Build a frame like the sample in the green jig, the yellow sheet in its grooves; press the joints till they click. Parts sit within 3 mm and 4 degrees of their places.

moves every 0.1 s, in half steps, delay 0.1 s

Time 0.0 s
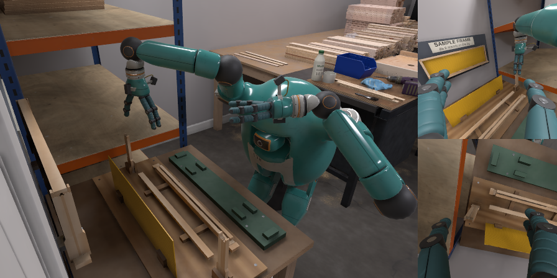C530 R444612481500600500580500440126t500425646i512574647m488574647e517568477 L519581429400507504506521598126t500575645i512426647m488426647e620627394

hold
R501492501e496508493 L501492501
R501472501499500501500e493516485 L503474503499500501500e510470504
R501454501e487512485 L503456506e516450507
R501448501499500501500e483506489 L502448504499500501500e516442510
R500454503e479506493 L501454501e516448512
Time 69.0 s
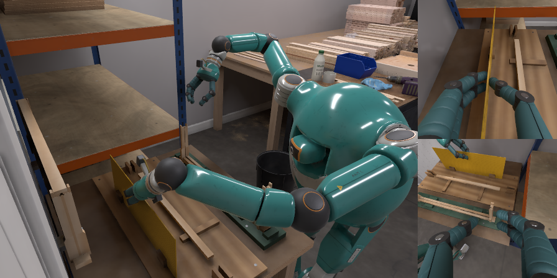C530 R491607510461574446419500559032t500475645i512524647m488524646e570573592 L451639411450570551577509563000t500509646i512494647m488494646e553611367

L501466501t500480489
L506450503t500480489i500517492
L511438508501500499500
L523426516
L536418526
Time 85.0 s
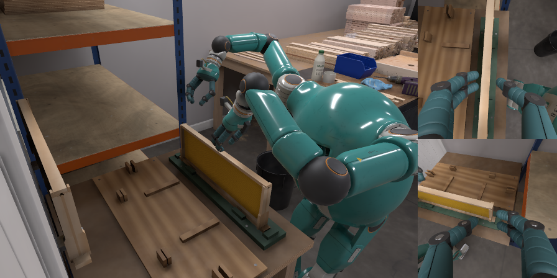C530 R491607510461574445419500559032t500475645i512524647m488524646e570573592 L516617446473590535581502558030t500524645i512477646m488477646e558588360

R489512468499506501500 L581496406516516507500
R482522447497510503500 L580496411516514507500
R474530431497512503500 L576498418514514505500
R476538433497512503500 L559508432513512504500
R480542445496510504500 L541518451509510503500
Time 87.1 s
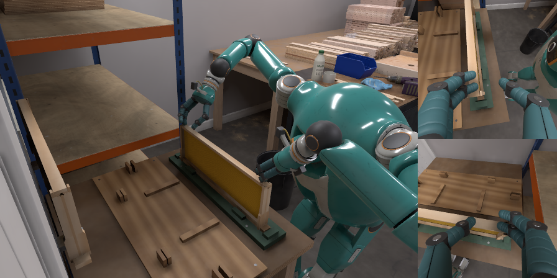C530 R485621491452571448426499567044t500468646i512530647m488528646e550573587 L544622415473579555590501543043t500532645i512469647m488473646e603601328

R515448525499498499500m500520499 L501450473506496500500t500509500m500475499
R531446549500496500500m500502499e571494521 L507448446509494503500m500500499
R541456567500494500500m500493500 L508458425511492505500m500510499
R541468564499494499500m500492500 L507468423511492505500m500512500e592478494
R534474554 L506474436510494504500m500507500e578474500
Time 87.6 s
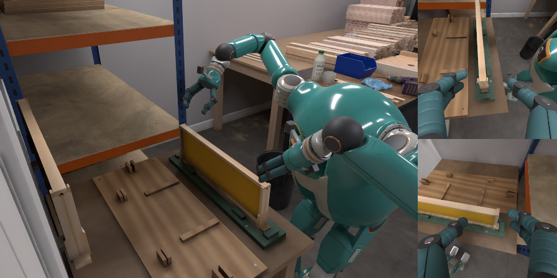C530 R492609503454571446424500565072t500456646i512543647m488547647e565572591 L545610402468574559588500547072t500544645i512457647m488452647e615597326

R522484541501498499500m500497500 L502482455506494503500e550480503
R513490527501498499500 L501488470504496501500m500502500
R506496511m500499500
R501500501500498500500 L500500497500500500500
hold
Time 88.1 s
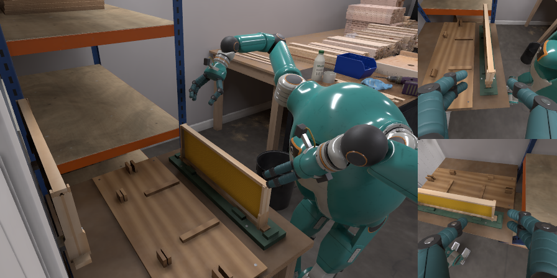C530 R496606511455571446423500564070t500456646i512543647m488543647e578574593 L546606393465570562586499550070t500544645i512457647m488457647e628593326

hold
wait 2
R499500501
R499502501 L499502499
R499502501
hold
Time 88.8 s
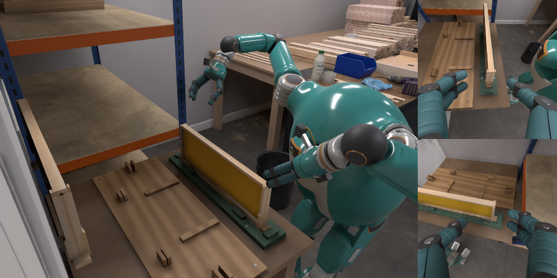C530 R496606511456571445422500563070t500456646i512543647m488543647e578574593 L546606393465571561586500550070t500544645i512457647m488457647e628593326

hold
hold
hold
hold
hold
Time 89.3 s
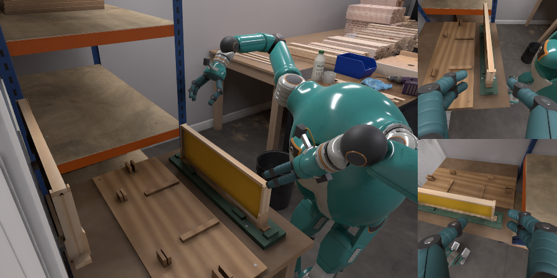C530 R496606511456571445422500563070t500456646i512543647m488543647e578574593 L546606393465571561586500550070t500544645i512457647m488457647e628593326

hold
hold
hold
hold
hold
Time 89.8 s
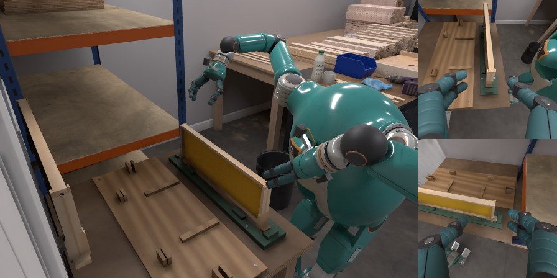C530 R496606511456571445422500563070t500456646i512543647m488543647e578574593 L546606393465571561586500550070t500544645i512457647m488457647e628593326

done
